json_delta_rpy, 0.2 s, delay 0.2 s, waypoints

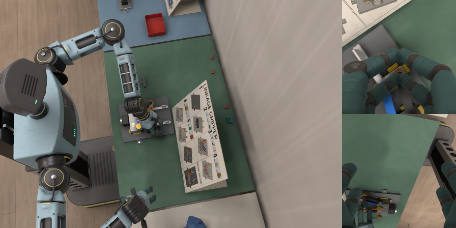R 321 -323 190, -4 26 -96, -99 -17 -1, 103, tips 19 -60 131, 19 59 131, -19 60 131, -19 -60 131. L 441 -16 62, 34 -25 -91, -59 -81 0, 0, tips 19 4 130, 19 -5 131, -19 -4 131, -19 6 131. Base. Camera 444 -463 1371, 5 36 -93, 98 -18 -2

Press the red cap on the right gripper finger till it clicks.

{"right": {"position": {"x": 0.7, "y": 0.5, "z": 0.0}, "grip": 0.93, "thumb": {"thumb_x": 0.0, "thumb_y": 0.1, "thumb_z": 0.0}, "index": {"index_x": 0.0, "index_y": 0.9, "index_z": 0.1}, "middle": {"middle_x": 0.0, "middle_y": 0.9, "middle_z": 0.2}, "ring": {"ring_x": 0.0, "ring_y": 0.1, "ring_z": 0.1}}, "left": {"position": {"x": 0.4, "y": -0.3, "z": -9.1}, "rotation": {"roll": -0.1, "pitch": -0.2, "yaw": -0.1}, "thumb": {"thumb_x": 0.0, "thumb_y": -3.4, "thumb_z": -1.8}, "index": {"index_x": 0.0, "index_y": 7.0, "index_z": -4.0}, "middle": {"middle_x": 0.0, "middle_y": 8.8, "middle_z": -4.1}, "ring": {"ring_x": 0.0, "ring_y": -7.9, "ring_z": -4.0}}, "base": {"forward": -0.5, "left": -0.2, "turn_left": 0.0}}
